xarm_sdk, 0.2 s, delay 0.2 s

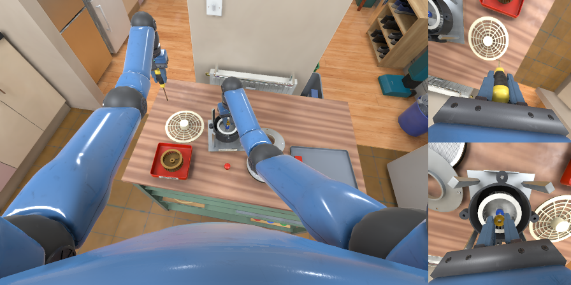R 630 -77 119, 0 0 -100, -24 97 0, 22. L 738 214 290, 0 0 -100, 1 100 0, 27. Base. Head -1 61. Camera 97 -1 873, 49 -1 -87, -2 -100 0
right.set_servo_cartesian([630.4, -76.8, 118.9, 179.9, -0.1, -165.9])
right.set_gripper_position(198)
left.set_servo_cartesian([738.2, 214.1, 289.8, -179.9, 0.0, 179.2])
left.set_gripper_position(241)
base.move(0.0, 0.0, 0.0)
head.move(-1.1, 60.8)

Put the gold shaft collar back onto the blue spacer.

right.set_servo_cartesian([630.0, -75.8, 95.1, 179.9, -0.1, -165.9])
right.set_gripper_position(1)
left.set_servo_cartesian([737.9, 214.0, 290.2, -179.9, 0.1, 179.2])
left.set_gripper_position(3)
base.move(0.2, 0.0, 0.0)
